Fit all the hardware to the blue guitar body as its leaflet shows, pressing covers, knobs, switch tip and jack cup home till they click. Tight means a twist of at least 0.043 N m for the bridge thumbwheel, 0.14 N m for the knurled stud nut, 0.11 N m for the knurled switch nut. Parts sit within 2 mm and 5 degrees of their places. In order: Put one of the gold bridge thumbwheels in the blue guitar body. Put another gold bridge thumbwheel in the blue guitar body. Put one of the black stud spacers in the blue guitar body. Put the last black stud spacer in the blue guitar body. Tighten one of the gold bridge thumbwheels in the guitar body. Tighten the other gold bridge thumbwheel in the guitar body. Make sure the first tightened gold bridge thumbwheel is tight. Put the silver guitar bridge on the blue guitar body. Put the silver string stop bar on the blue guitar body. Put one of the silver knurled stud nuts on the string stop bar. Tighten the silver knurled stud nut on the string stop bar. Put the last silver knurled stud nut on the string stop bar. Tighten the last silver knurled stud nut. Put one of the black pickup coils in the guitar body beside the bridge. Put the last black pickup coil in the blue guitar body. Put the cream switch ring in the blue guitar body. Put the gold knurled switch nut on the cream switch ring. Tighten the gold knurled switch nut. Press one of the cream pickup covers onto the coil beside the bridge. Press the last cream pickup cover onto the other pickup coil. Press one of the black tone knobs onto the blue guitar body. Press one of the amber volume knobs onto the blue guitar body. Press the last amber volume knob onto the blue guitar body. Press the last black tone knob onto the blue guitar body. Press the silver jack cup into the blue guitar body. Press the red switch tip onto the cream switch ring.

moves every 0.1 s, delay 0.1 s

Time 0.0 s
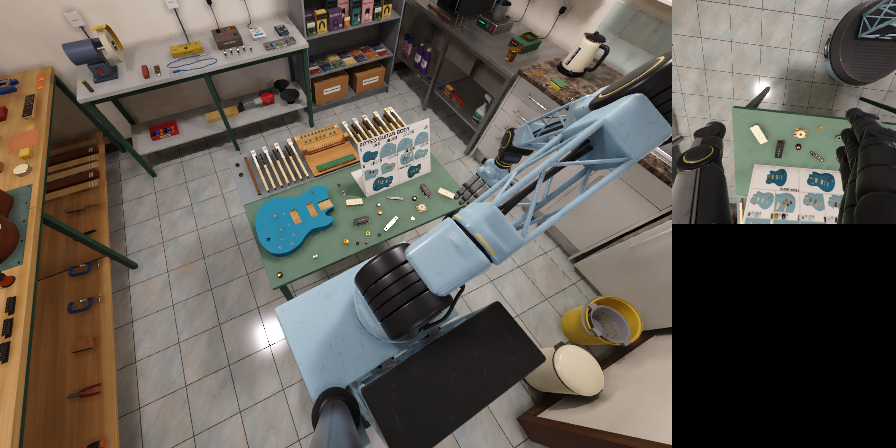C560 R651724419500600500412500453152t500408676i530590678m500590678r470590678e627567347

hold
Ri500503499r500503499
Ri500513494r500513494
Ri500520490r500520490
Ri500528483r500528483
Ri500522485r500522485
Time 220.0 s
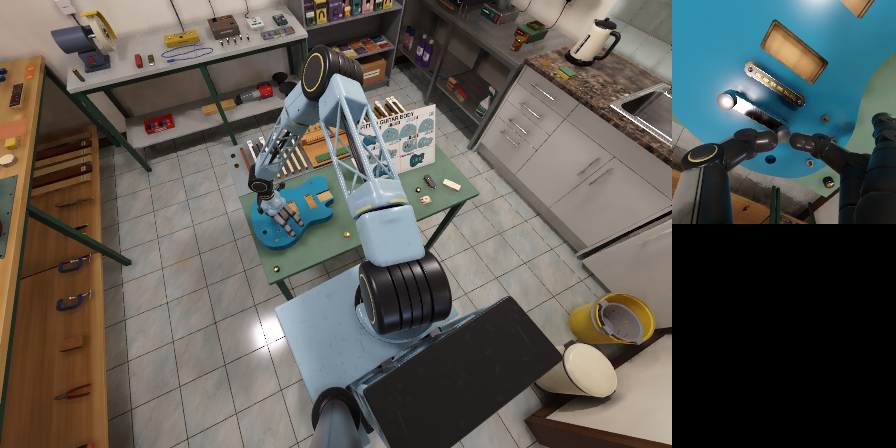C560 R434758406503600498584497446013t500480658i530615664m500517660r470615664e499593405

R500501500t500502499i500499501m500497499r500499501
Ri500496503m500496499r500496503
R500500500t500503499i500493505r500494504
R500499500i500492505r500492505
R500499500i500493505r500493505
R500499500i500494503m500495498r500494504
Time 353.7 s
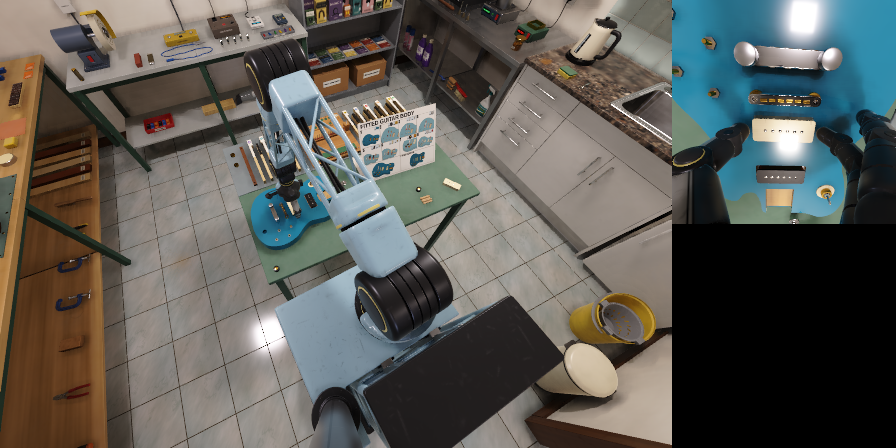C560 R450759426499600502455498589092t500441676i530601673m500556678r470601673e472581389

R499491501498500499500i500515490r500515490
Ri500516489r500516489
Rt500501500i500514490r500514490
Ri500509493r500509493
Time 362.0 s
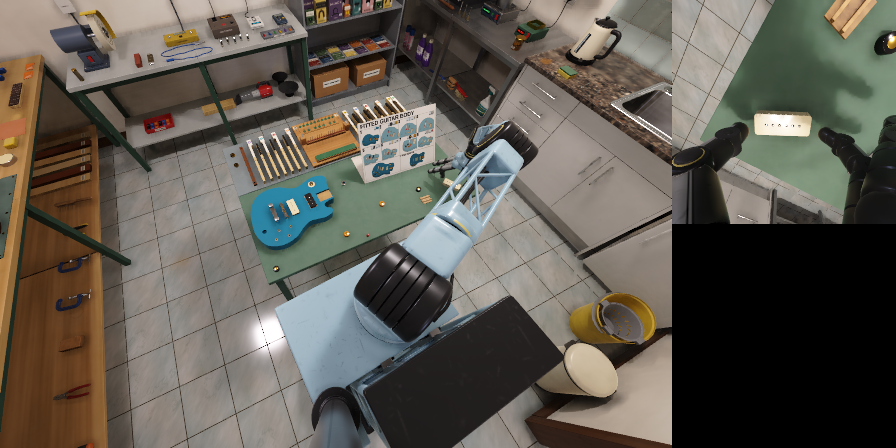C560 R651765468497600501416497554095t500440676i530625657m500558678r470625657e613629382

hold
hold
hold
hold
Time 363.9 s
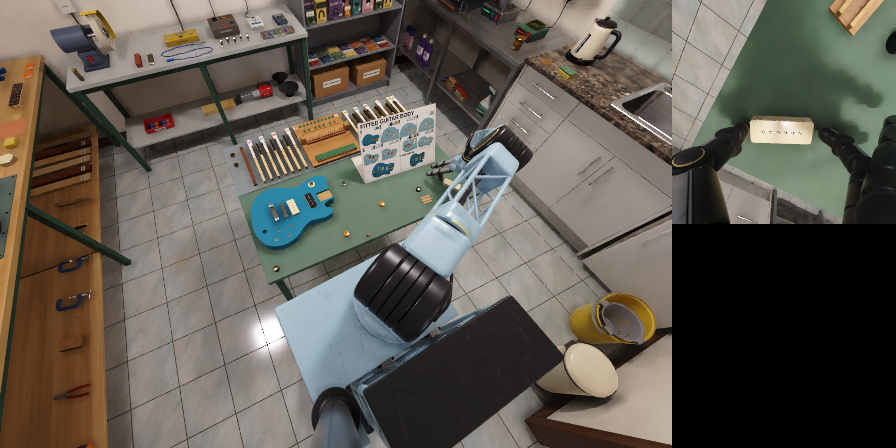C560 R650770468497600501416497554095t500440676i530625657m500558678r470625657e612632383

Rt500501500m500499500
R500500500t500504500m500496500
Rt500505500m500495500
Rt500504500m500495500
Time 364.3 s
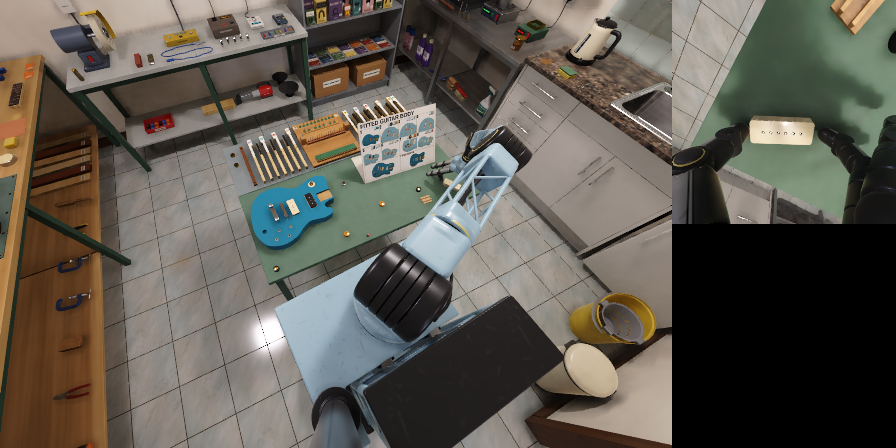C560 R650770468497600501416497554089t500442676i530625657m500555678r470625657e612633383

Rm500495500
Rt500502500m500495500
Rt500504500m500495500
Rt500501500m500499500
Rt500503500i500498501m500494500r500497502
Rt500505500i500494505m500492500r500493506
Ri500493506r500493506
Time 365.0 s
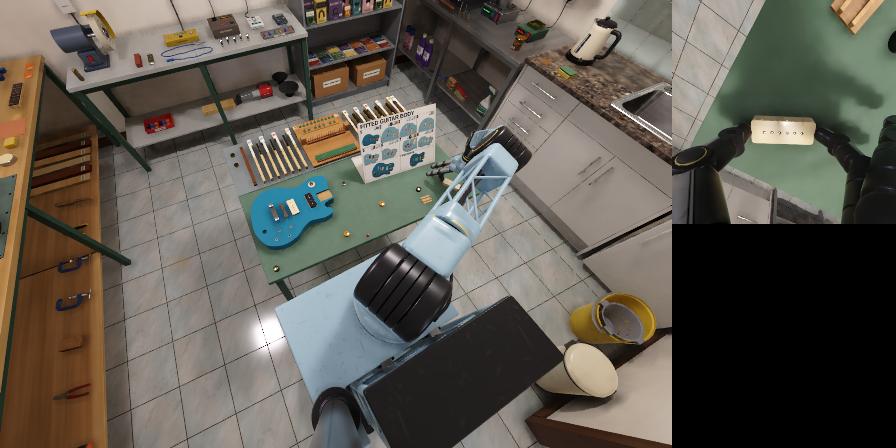C560 R650770468497600501416497554083t500444676i530623658m500551678r470623659e612633383

Rt500506500i500492506m500492499r500492506
Ri500492506r500492506
Ri500492506r500492506
Ri500492505r500492505
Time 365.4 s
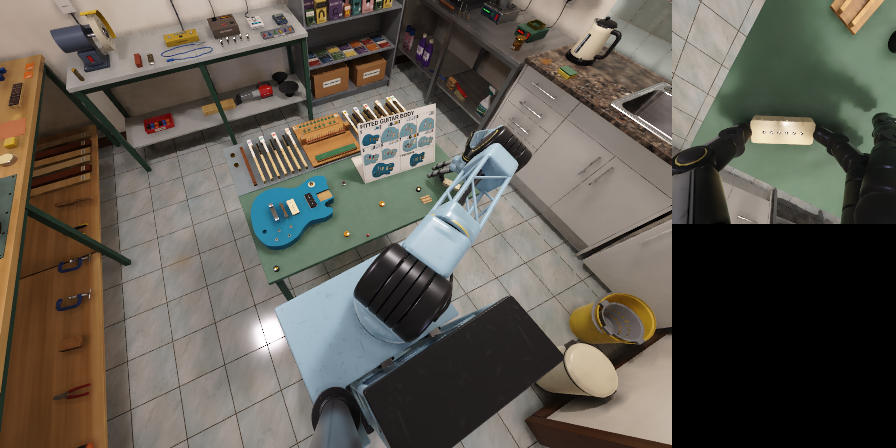C560 R650770468498600501416497554082t500445676i530614666m500550678r470613666e612633383

Ri500492505r500492505
hold
Ri500493504r500494503
R500500499
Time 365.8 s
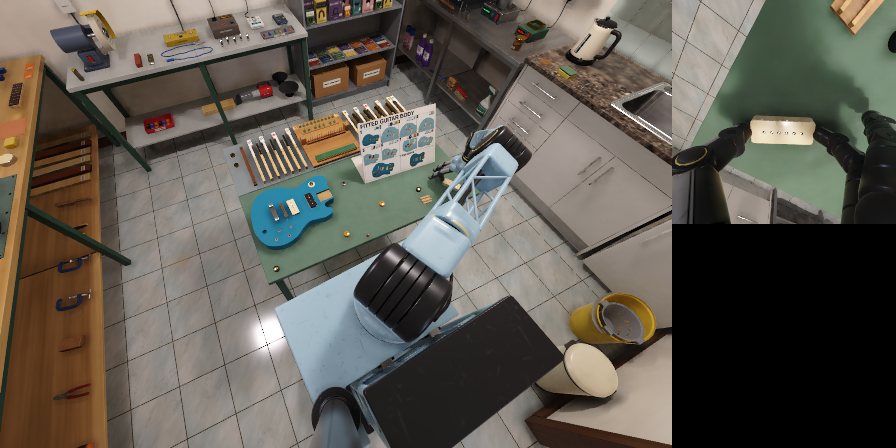C560 R650770468498600501416497554082t500445676i530606671m500550678r470605671e612633383

hold
hold
hold
R500494499
R499486498
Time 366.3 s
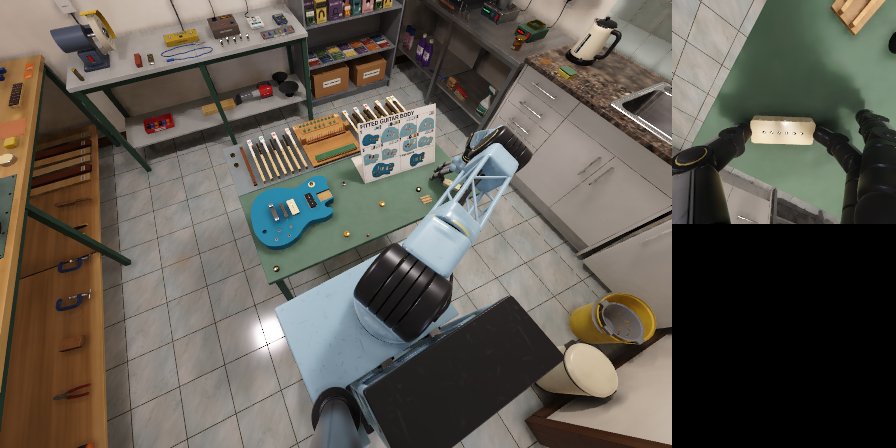C560 R650770468498600501416497554082t500445676i530601674m500550678r470601673e612632383

R494473497
R486465495500501500500
R472465491500503500500e503446496
R460471486499504501500e497446497
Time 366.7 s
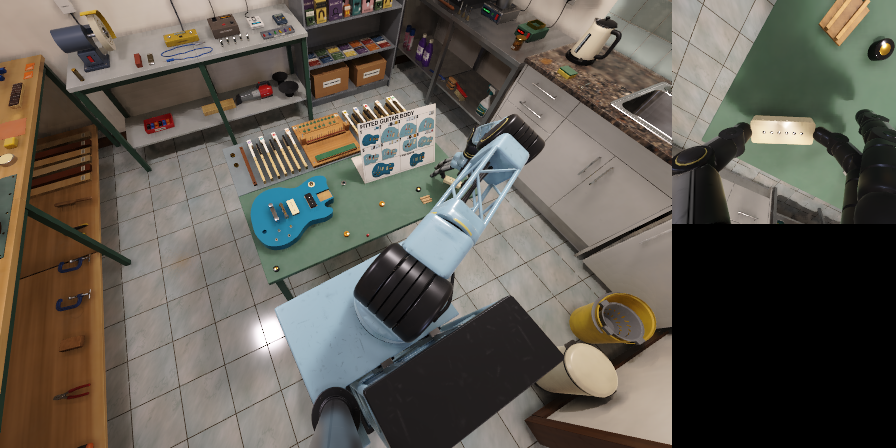C560 R647759466498600502416498555082t500445676i530601674m500550678r470601673e613614382

R449476482499504501500
R441479480499505501500
R434484478499505500500
R432487478500506500500
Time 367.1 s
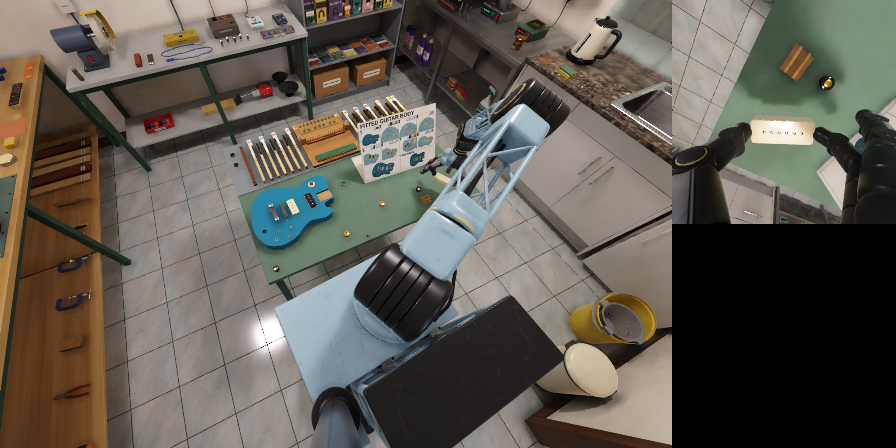C560 R625750459498600501420497560082t500445676i530601674m500550678r470601673e606592383

R431490479500506501500
R431493480499506501500
R431496481499505501500
R430497482499505501500
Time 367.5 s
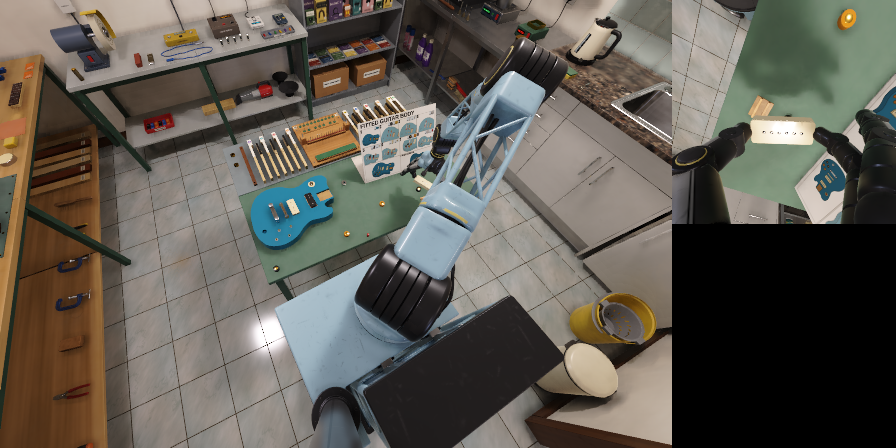C560 R597746450498600502426497567082t500445676i530601674m500550678r470601673e590577389

R430498483499506501500
R430499484499506500500
R429500486499506500500
R429500487499505500500
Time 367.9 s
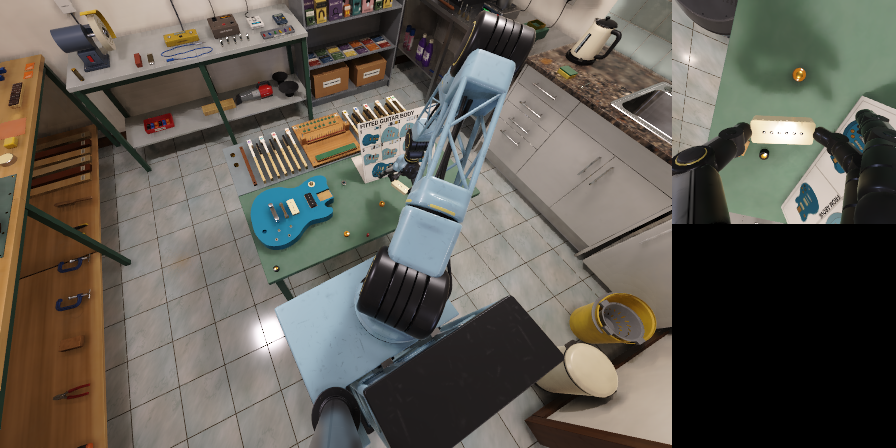C560 R569746443498600502432497573082t500445676i530601674m500550678r470601673e569570395

R429500489499505500500
R429500491499505500500
R428500492500506500500
R428499494500506500500
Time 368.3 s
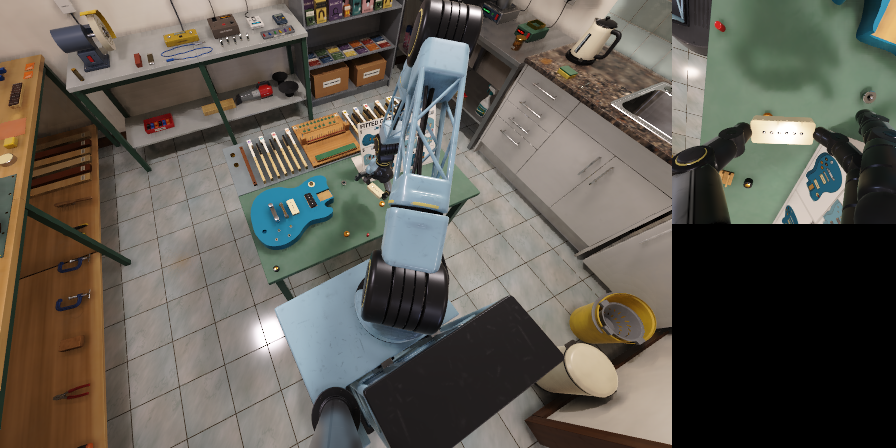C560 R540746439498600501438498578082t500445676i530601674m500550678r470601673e544567399

R428499494500505500500
R429500496500505500500
R428501497500506500500
R428501498500506500500
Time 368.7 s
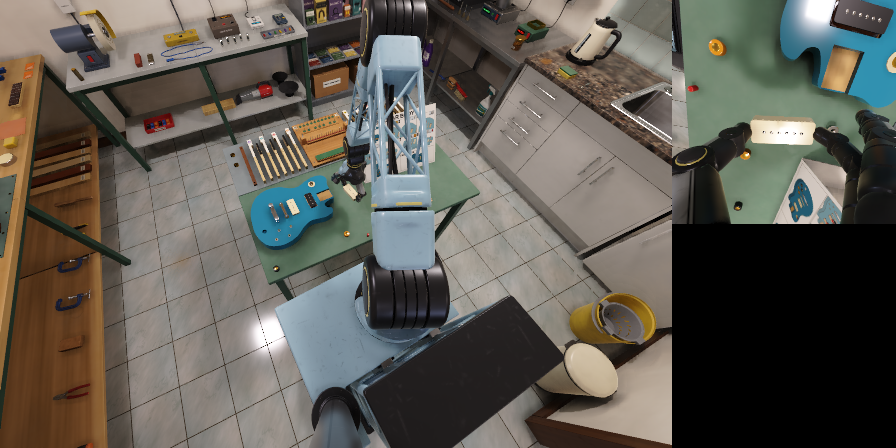C560 R511746437499600502445498583082t500445676i530601674m500550678r470601673e519567399

R429503499500505500500
R430507499500505501500
R437513499500505501500
R449519499500504500500
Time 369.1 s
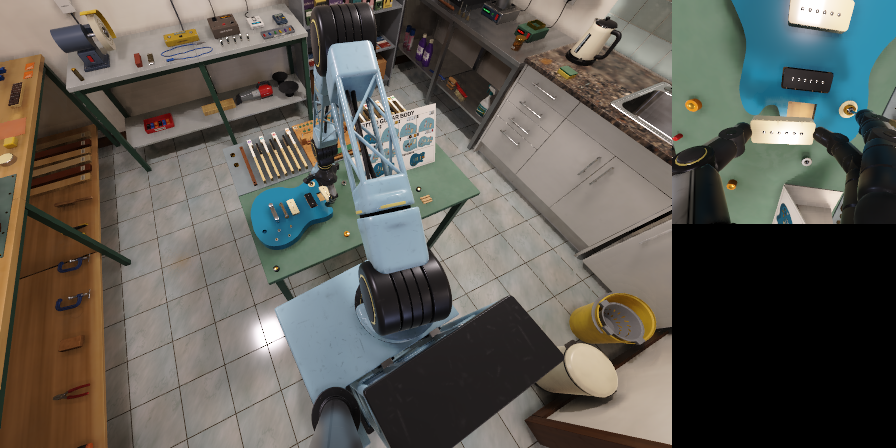C560 R482748436498600501452498587082t500445676i530601674m500550678r470601673e497571397

R466520500501503500500
R484518500
R496512500
hold
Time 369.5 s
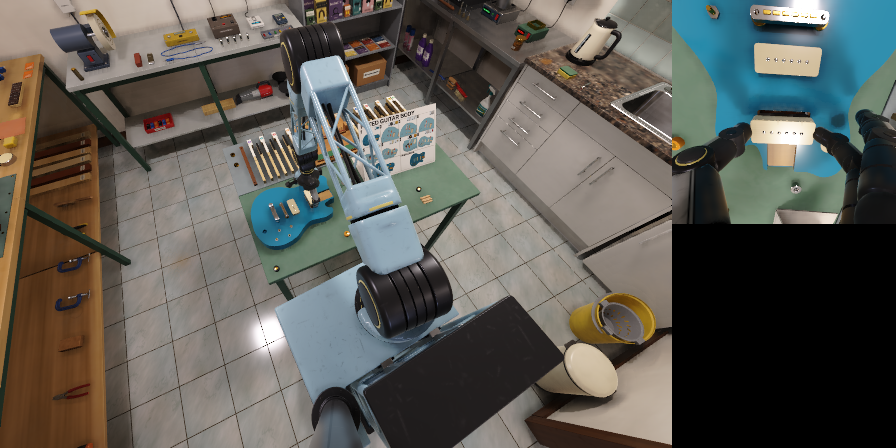C560 R470755436499600502455498589082t500445676i530601674m500550678r470601673e489579397

R500501500
hold
hold
hold
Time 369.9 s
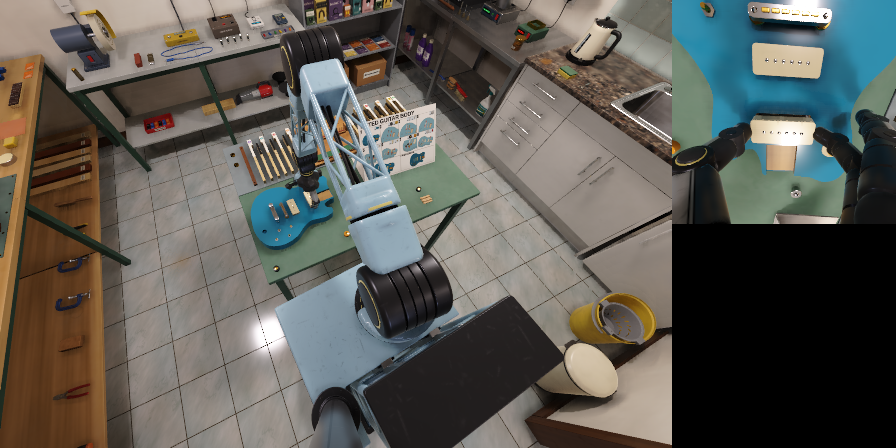C560 R470756436499600502455497589082t500445676i530601674m500550678r470601673e489579397

hold
R500500501
R501501502
R501502501
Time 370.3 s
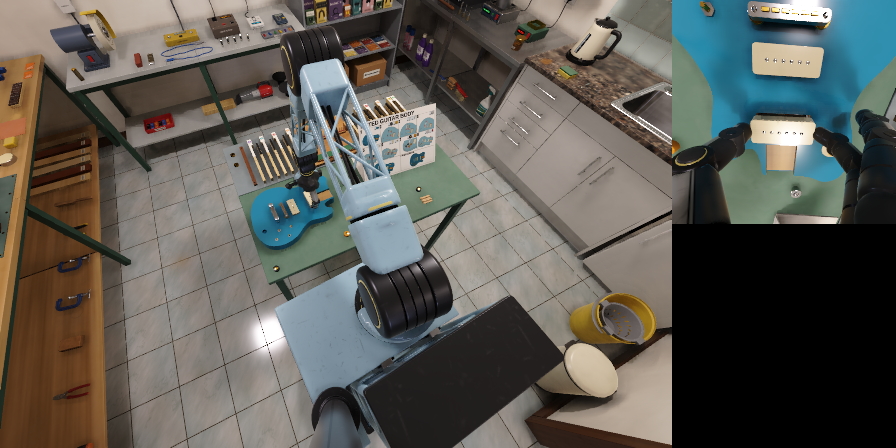C560 R470756437499600502455497589082t500445676i530601674m500550678r470601673e489579397

R501503500
R500502500
R500502500
R500502500
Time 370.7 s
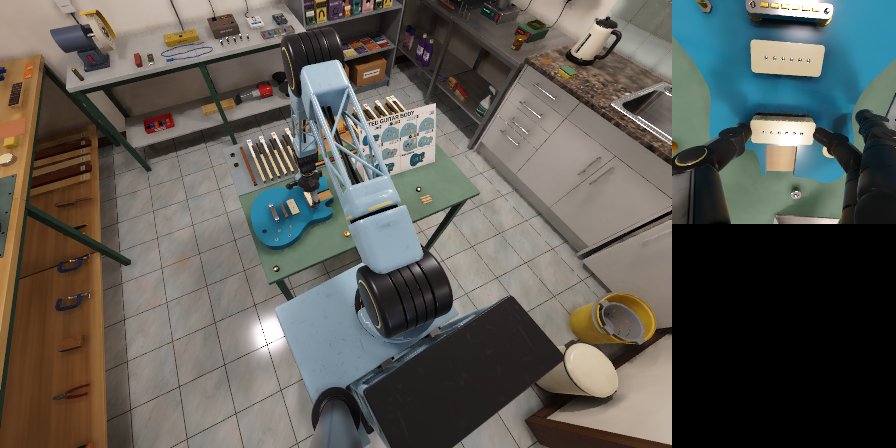C560 R470757437499600502455497589082t500445676i530601674m500550678r470601673e489580397

R500502500
hold
R500501500
R500503500
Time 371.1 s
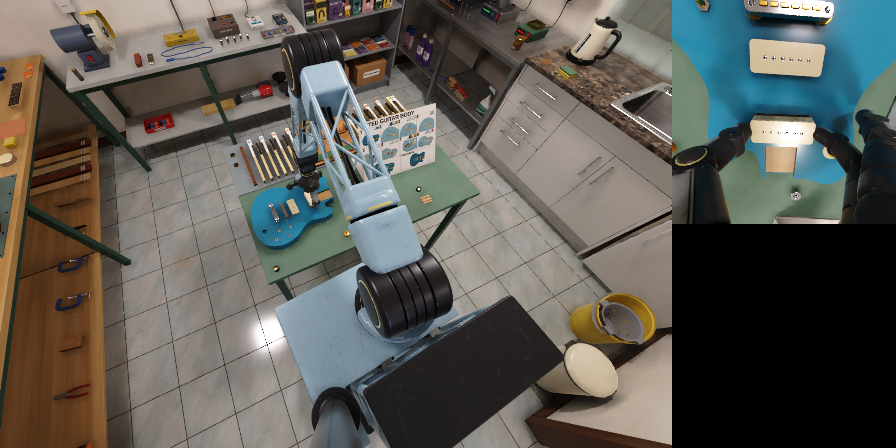C560 R470758437499600502455497589082t500445676i530601674m500550678r470601673e489581397

R500504500
R500504500
R500502500
R500501500
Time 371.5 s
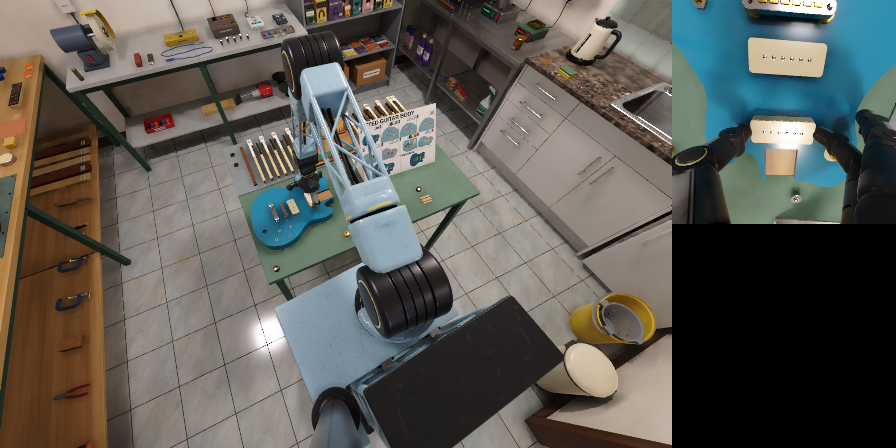C560 R470760437499600502455497589082t500445676i530601674m500550678r470601673e489582398

R500501500
hold
R500500500
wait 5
Ri500499500m500493500r500499501
Rt500503500m500497500
Rt500499500i500501500m500501500r500500499
Ri500501500r500500499
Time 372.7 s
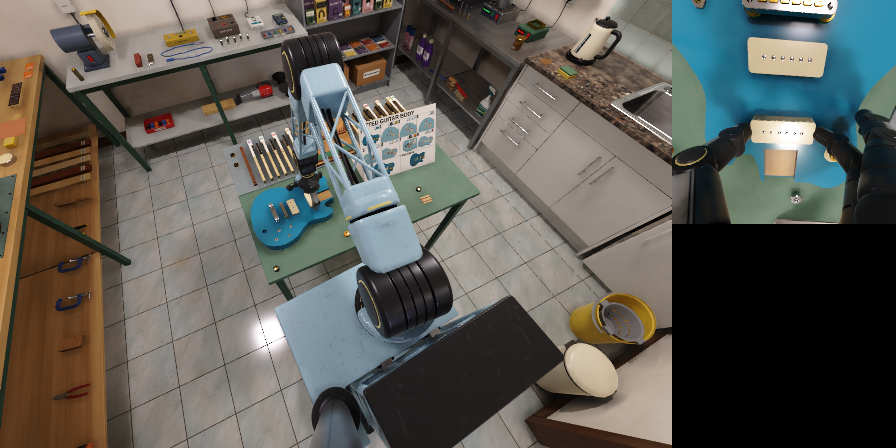C560 R470760437499600502455498589082t500445676i530600674m500551678r470600674e488582398

Rt500499500r500501499
Rt500499500m500501500r500501500
Rt500498500m500502500
Rt500496500m500503500
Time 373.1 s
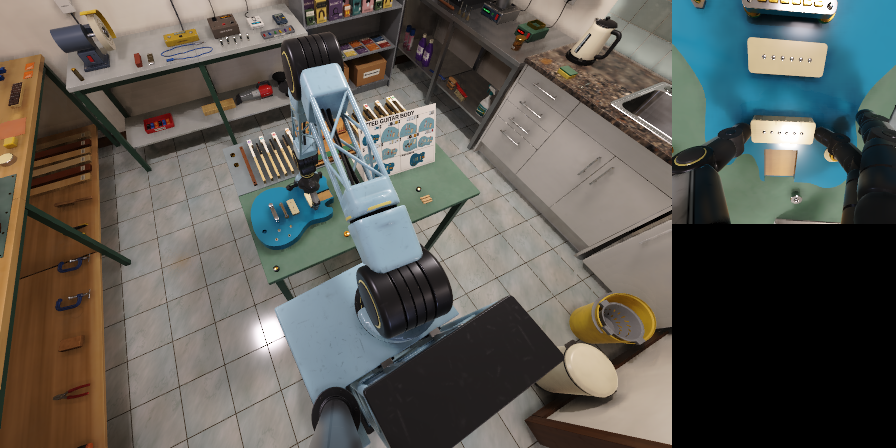C560 R470760437499600502455497589085t500443676i530601674m500552678r470601673e488582398

Rt500496500
Rt500496500m500501500
Rt500499500
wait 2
R500496500499501500500
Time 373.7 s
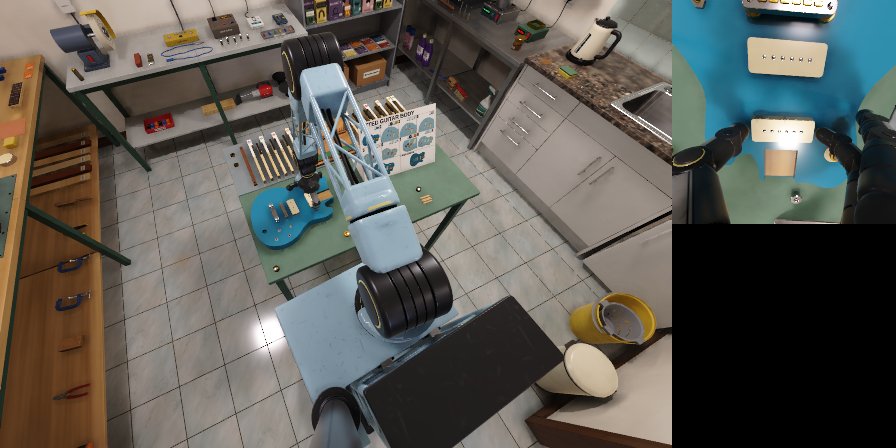C560 R470760437499600502455497589091t500440676i530601674m500554678r470601673e488582398

R500493500498501499500
R499491500498500499500t500501500i500509495m500502500r500509495
R499492500t500502500i500515490r500515491
R500494500499500500500i500516490r500518488
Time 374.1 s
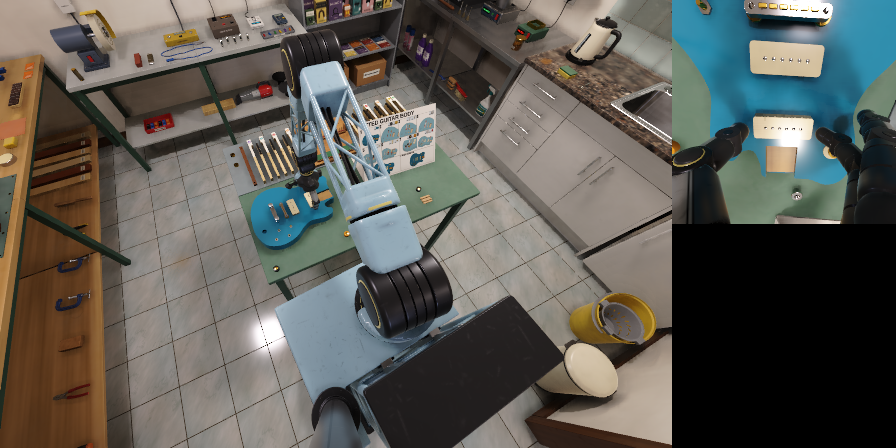C560 R470757437499600500455500589091t500440676i530608670m500555678r470608669e489580397

Ri500514490r500514490
R500500500i500510492r500509492
Rt500501500i500507494m500498500r500506495
Rt500505500m500495500
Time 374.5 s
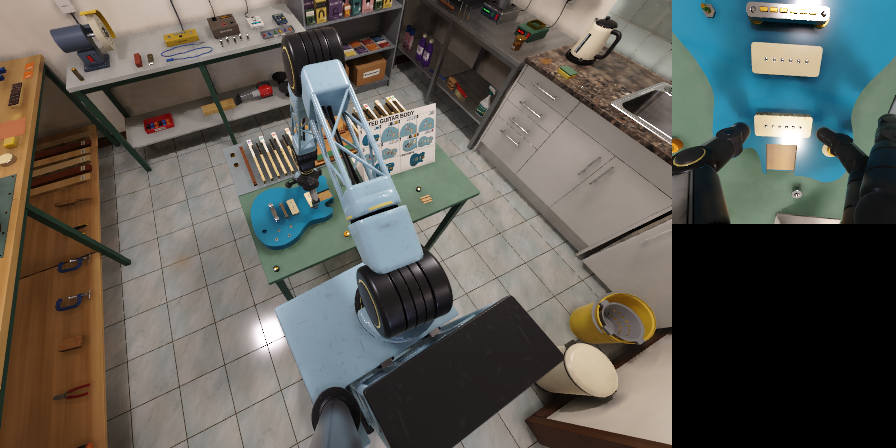C560 R470756437499600499455500589091t500441676i530623659m500555678r470621660e489580397

Rt500508500m500491500
Rt500511497m500489495
Rt500511493m500488490
Rt500511488m500489485
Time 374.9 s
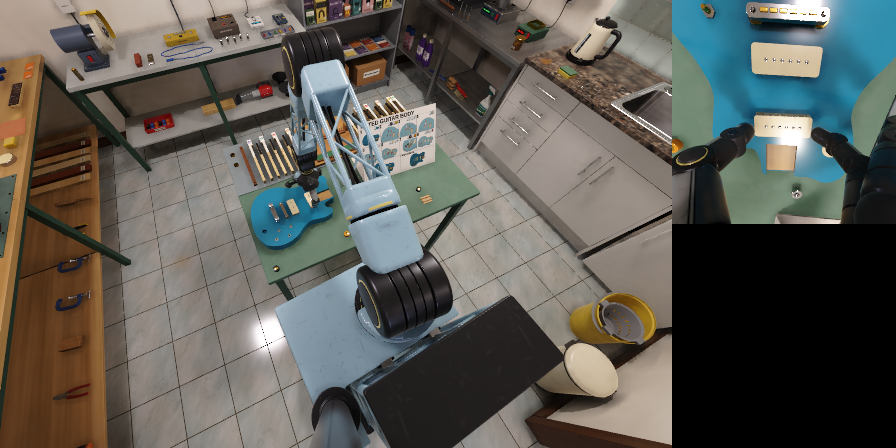C560 R470756437499600499455500589067t500452674i530625657m500543673r470625657e489580397

Rt500511485m500490487
Rt500511488m500497493
Rt500509492m500496496
Rt500505497m500501500
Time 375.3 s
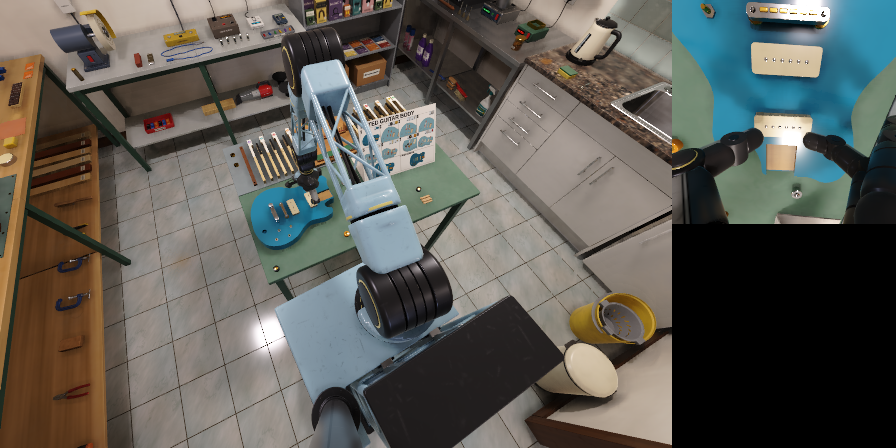C560 R470756437499600499455500589045t500465659i530625657m500534661r470625657e489580397

Rt500501505i500498502m500493497r500499501
Rt500492507i500499500m500498500r500500499
Rt500495501m500498500
Rt500501497i500501499r500501499
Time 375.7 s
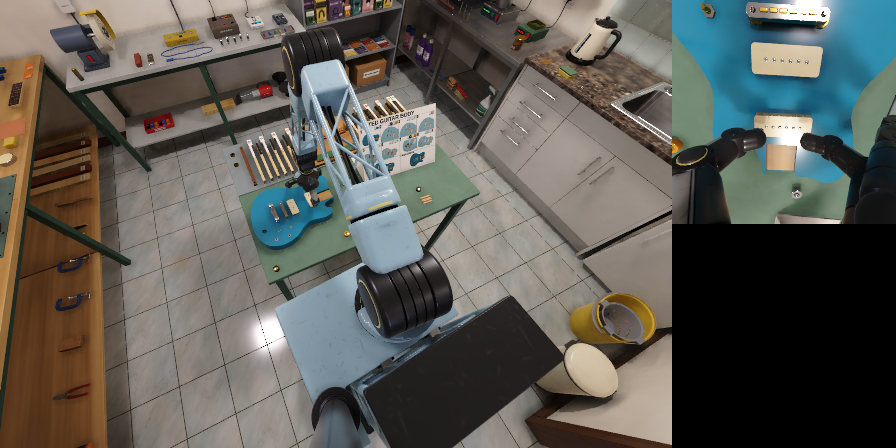C560 R470756437499600499455500589044t500463662i530621660m500531660r470622660e489580397

Ri500503498m500494498r500502498
Rt500510495i500500499m500484493r500499500
Rt500501499i500503497m500501500r500504497
Rt500501500
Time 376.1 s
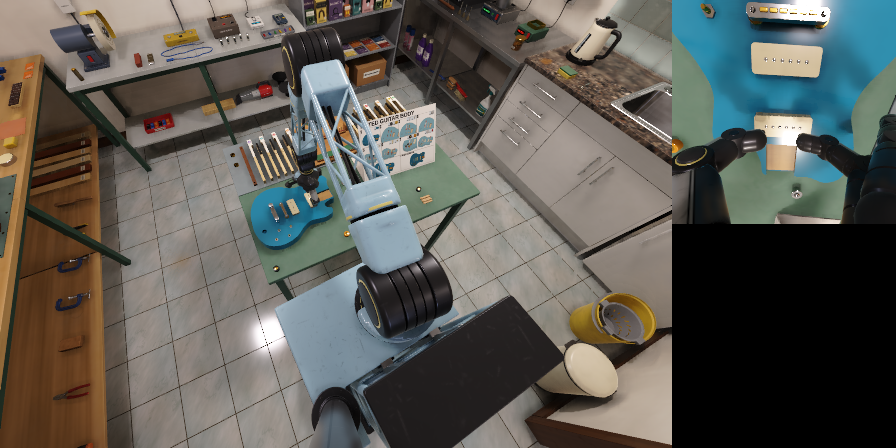C560 R470756437499600499455500589028t500469657i530621660m500521656r470618663e489580397

Rt500498501r500505496
Rr500505496
R500501500
R500505500r500502498
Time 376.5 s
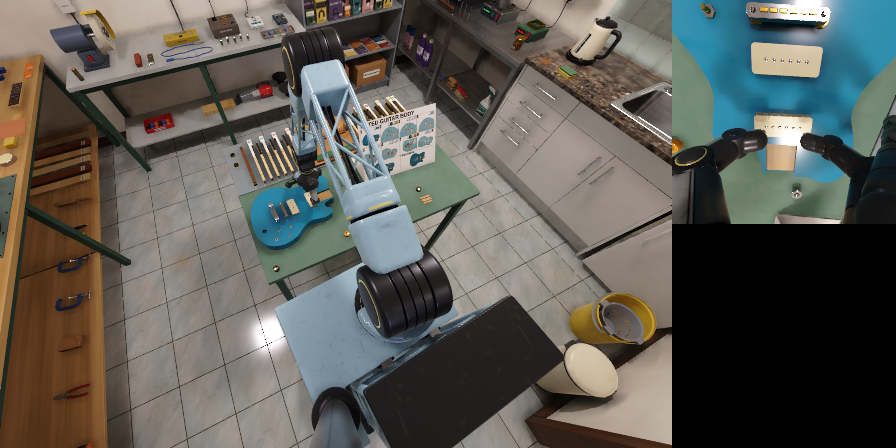C560 R470756437499600499455500589039t500468658i530624657m500530660r470623658e489580397

R500509500
R500513500r500502498
R500514500
R500511500
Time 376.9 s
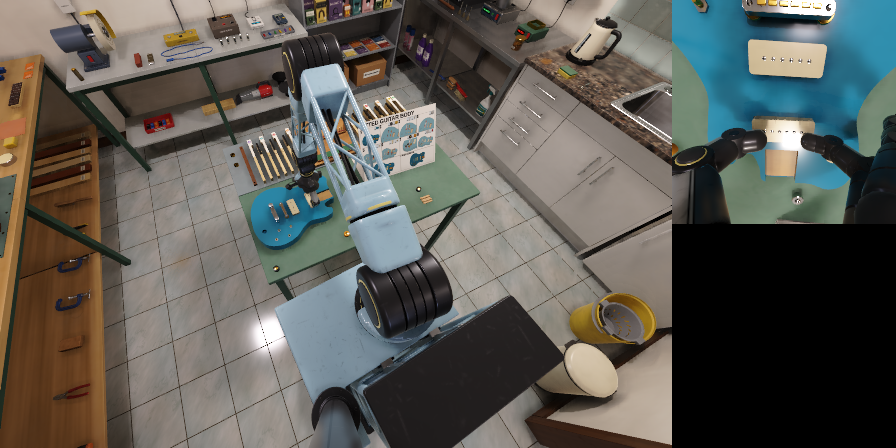C560 R470761437500600499455500589040t500467658i530624657m500531660r470623659e489584399

R500507500
R500504500
R500506500
R500508500
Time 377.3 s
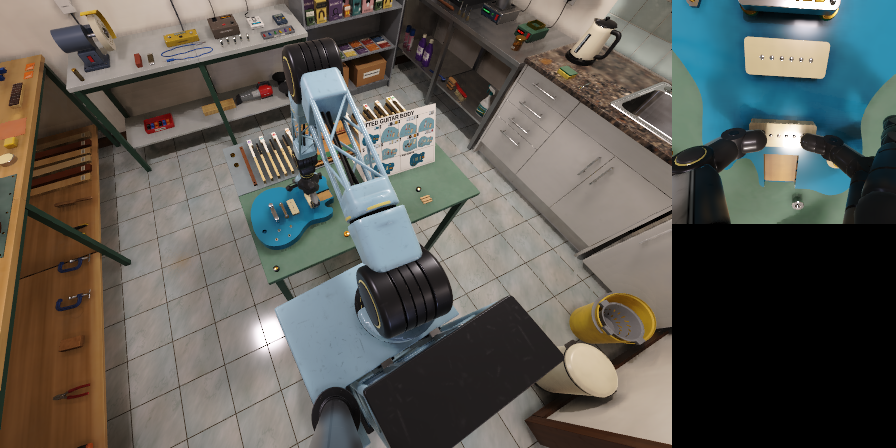C560 R470762437499600499455500589040t500467657i530624657m500530659r470623659e488585399

R500509499m500501502
Rt500501501
R500507500t500499502m500503503
R500503500m500504503
R500499500t500498503m500504504
R500497500m500505504
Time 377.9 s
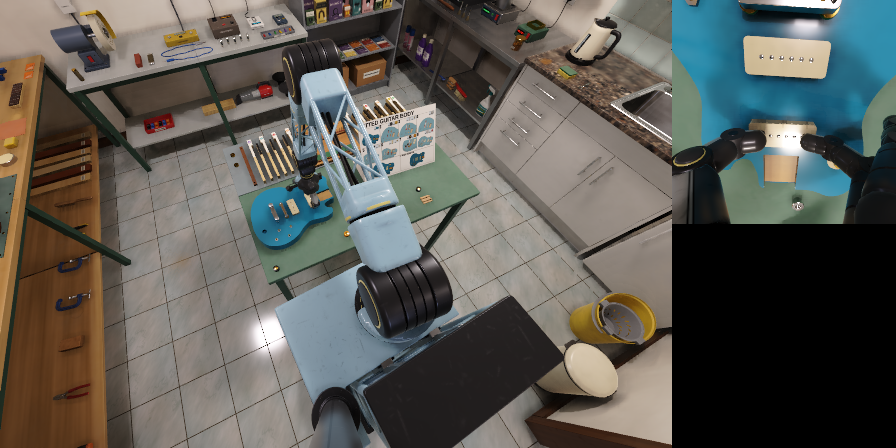C560 R470762437500600499455500589040t500467657i530624657m500530659r470623659e488585399

R500496499
R500497499t500499500m500504502
R500498500t500500499m500501500
Rm500499498
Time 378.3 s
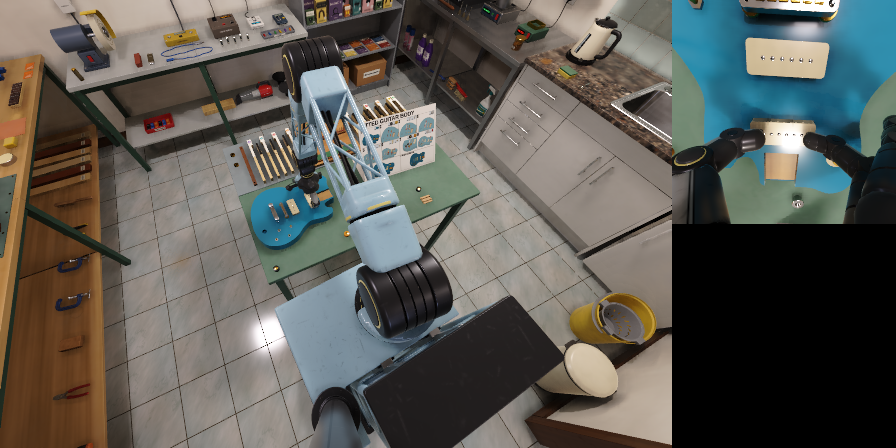C560 R470761437499600499455500589047t500465659i530624657m500535662r470623659e488584399

Rm500498498
R500499500
R500494499
R498488496t500499500m500498500r500502498
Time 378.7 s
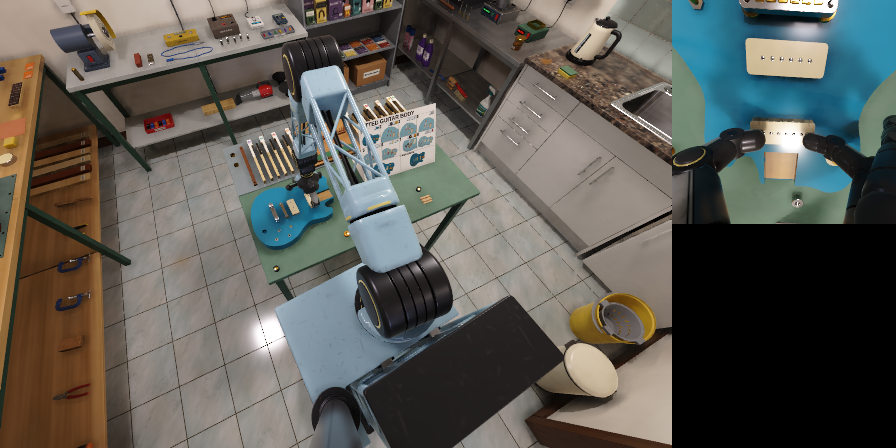C560 R470760436499600499455500589045t500465658i530624657m500533660r470623659e489583398

R493483482500497500500t500503500m500495500
R486484466500494500500t500506500m500495500
R479489448500490500500t500507500m500495500
R474493439500488500500m500495500
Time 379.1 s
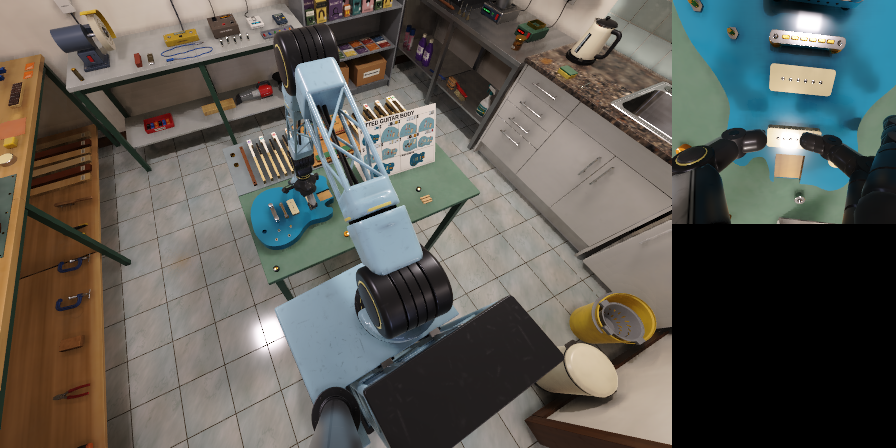C560 R465754424499600500448500586035t500469658i530624657m500528660r470622660e483575393

R472497433500487500500t500504500
R472499432501487500500t500498499m500499499
R472501431500487500500t500503498i500498502m500493497r500501499
R472502432500487501500t500499500i500501500m500499500r500503497
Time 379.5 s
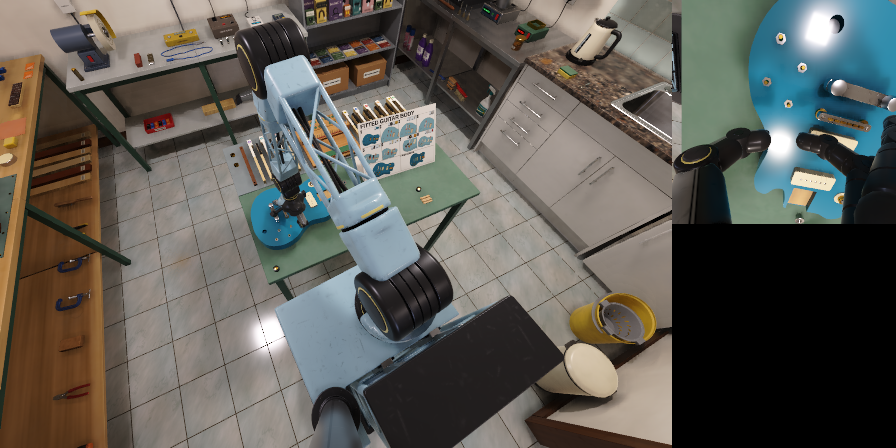C560 R454754397499600501434499575029t500471658i530624657m500524659r470622660e467570381

R472505433500487501500t500501500m500499500r500503497
R473509433500487500500t500505499i500497502m500493498r500501499
R472513433500487500500t500502500i500499500m500501500r500505496
R473517436500488500500i500502498m500502501
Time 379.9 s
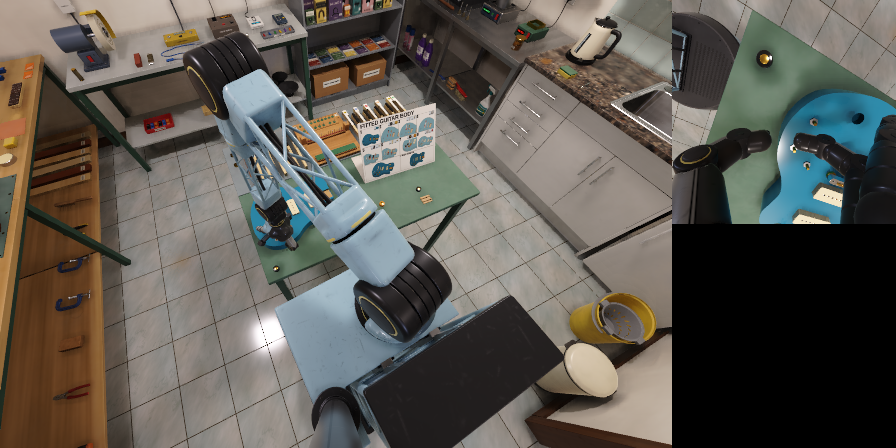C560 R443757370498600501421498561021t500474657i530620662m500519658r470621661e448572366

R479523448500490500500i500505496r500504496
R485527463500493501500
R492525481500496501500i500504496
R498519493i500502498
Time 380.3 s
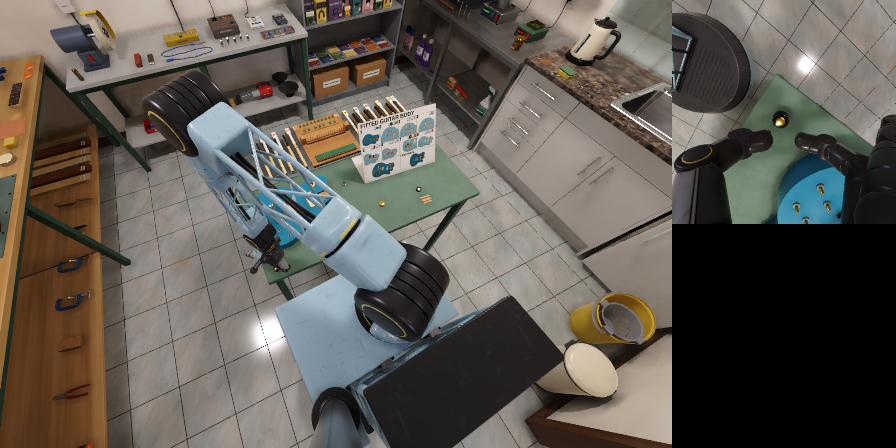C560 R436767353497600501415497552026t500474658i530624658m500523660r470625657e435582355

R501510499i500501499
hold
hold
hold
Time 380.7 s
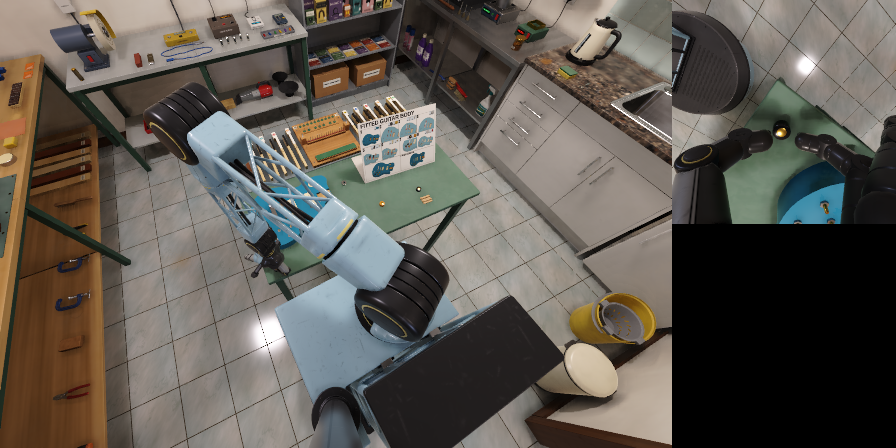C560 R436769353497600501415497552026t500474658i530625657m500524660r470625657e434584356

R500501500
R501502500
R501504500501500500500
R500504500
R500504500
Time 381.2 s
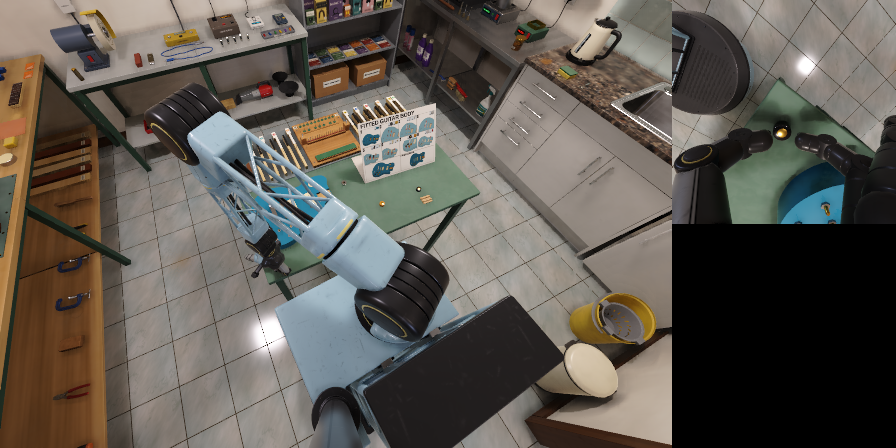C560 R436771353497600502415497552026t500474658i530625657m500524660r470625657e433586355

R500504501
R501504501
R500503500
R500502500
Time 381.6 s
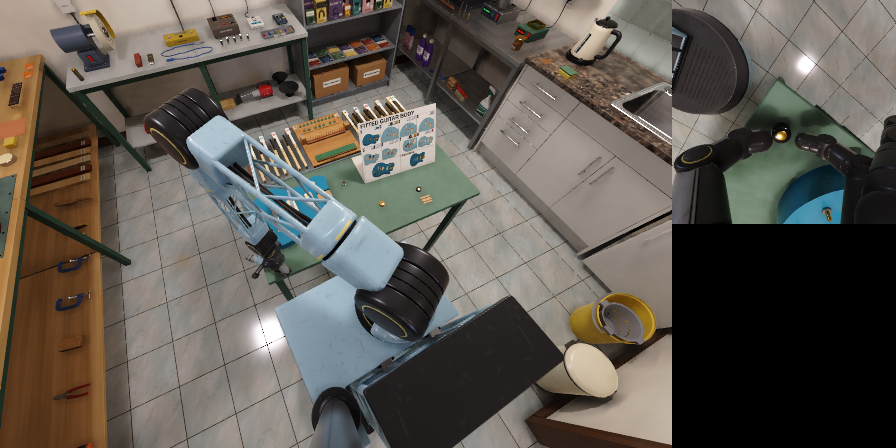C560 R436772353497600502415497552026t500474658i530625657m500524660r470625657e432587355

hold
R501501500
Rt500502500m500498500
Rt500505500m500495500
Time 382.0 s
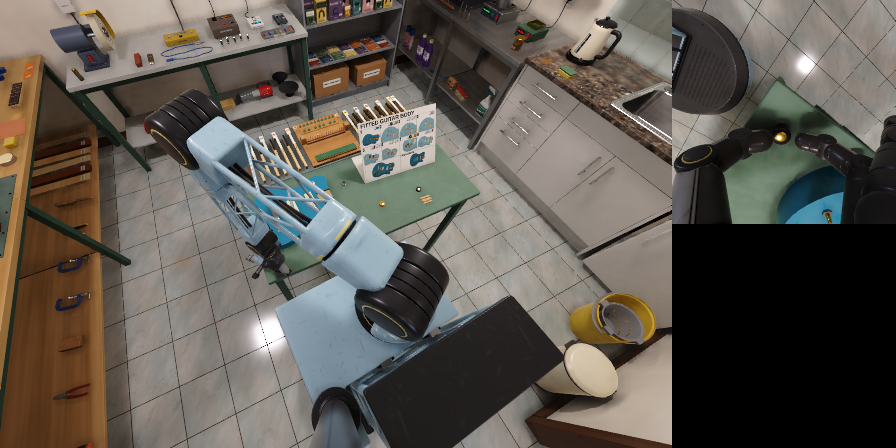C560 R436773353497600502415497552026t500474658i530625657m500523660r470625657e432588355

hold
Rt500504500m500495500
Rt500503500m500495500
Rt500499500i500498502m500498499r500498502
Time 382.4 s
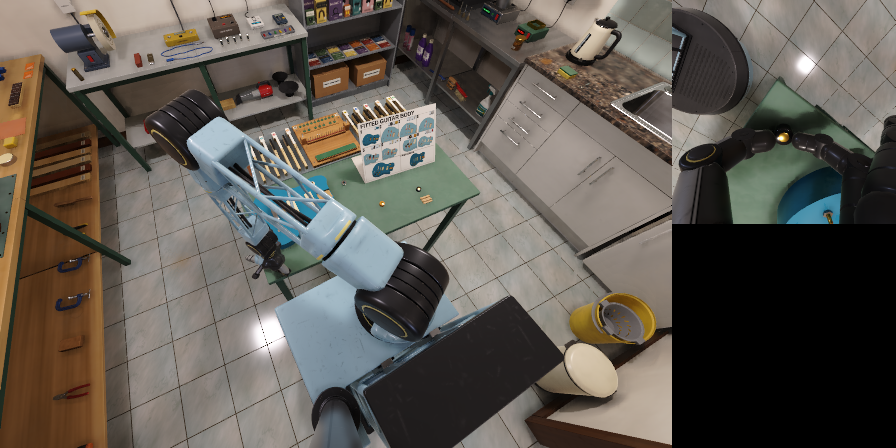C560 R436773353497600502415497552018t500478658i530625657m500520660r470625657e432588355

Ri500495505r500495505
Rt500500499i500494505m500498498r500493506
Rt500502499m500497499
Ri500497502
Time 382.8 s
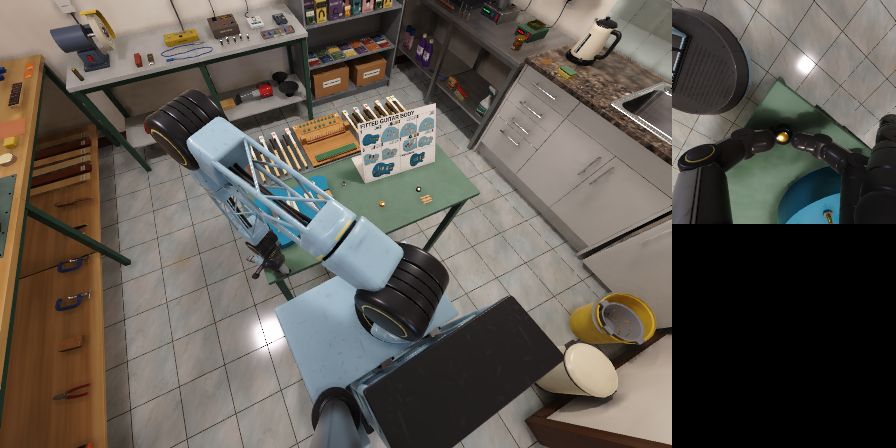C560 R436773353497600502415497552018t500477658i530620661m500519660r470619662e432588355

Ri500496503r500496503
R500499500i500495504r500496503
R500495500
R500488500
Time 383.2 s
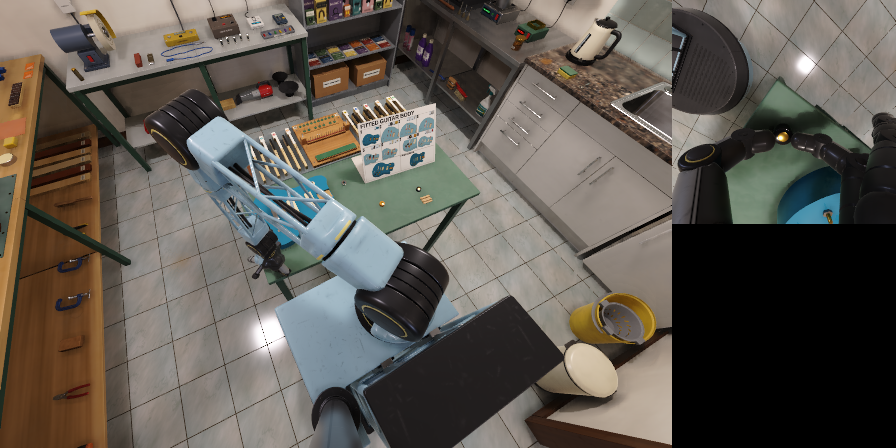C560 R436772353497600502415497552018t500477658i530614665m500519660r470614665e432587355

R500478503500497500500
R499470510500492500500
R499467525500481500500
R499470540500469500500
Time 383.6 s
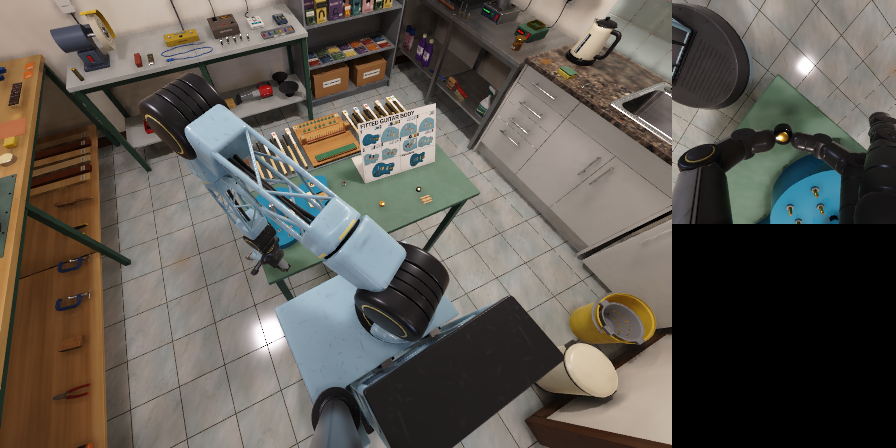C560 R436761357497600502409496541018t500477658i530613666m500519660r470614666e437576356

R499478551500461500500
R499487552499460500500
R499496546499465500500
R499501537500472500500
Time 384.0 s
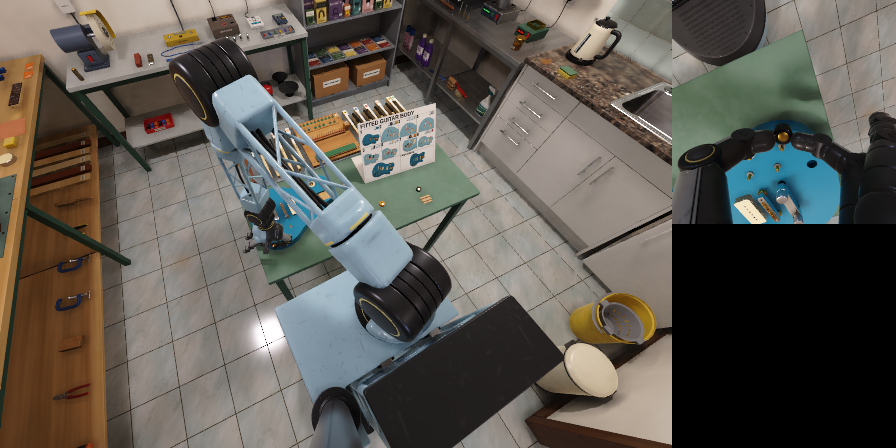C560 R435755377496600499401496488018t500477658i530613666m500519660r470614666e453571370

R499506522500483500500
R499508510500492500500
R500507503
hold
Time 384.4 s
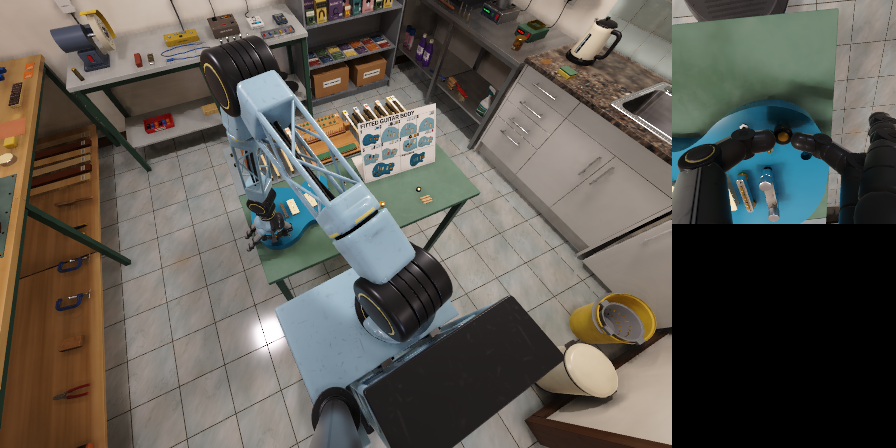C560 R435758383497600498404496471018t500477658i530613666m500519660r470614666e457575376

hold
hold
hold
hold
R500500500501500501500
